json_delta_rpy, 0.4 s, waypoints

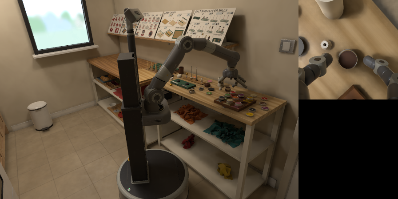R 682 229 53, 12 36 -92, 97 -25 3, 59, tips 0 -43 176, 30 125 157, 0 40 178, -30 125 157. Base. Camera 2 -1243 675, 2 91 -42, 100 -5 -8

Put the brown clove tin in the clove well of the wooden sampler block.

{"arm": {"position": {"x": 0.1, "y": -0.3, "z": -17.2}, "rotation": {"roll": 0.4, "pitch": -0.3, "yaw": -0.3}, "thumb": {"thumb_x": 0.0, "thumb_y": -0.5, "thumb_z": -0.1}, "index": {"index_x": 0.0, "index_y": -0.3, "index_z": 0.4}, "middle": {"middle_x": 0.0, "middle_y": 0.8, "middle_z": -0.4}, "ring": {"ring_x": 0.0, "ring_y": -0.1, "ring_z": 0.1}}, "base": {"forward": 0.0, "left": 0.0, "turn_left": 0.1}}
